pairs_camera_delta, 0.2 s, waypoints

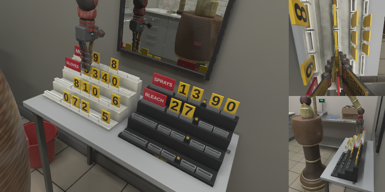R -266 -145 919, -14 86 50, -50 37 -78, 5. Base. Camera 1272, 13 -86 -49

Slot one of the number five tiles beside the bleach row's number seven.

position x=+4 y=-19 z=-11 grip=-5
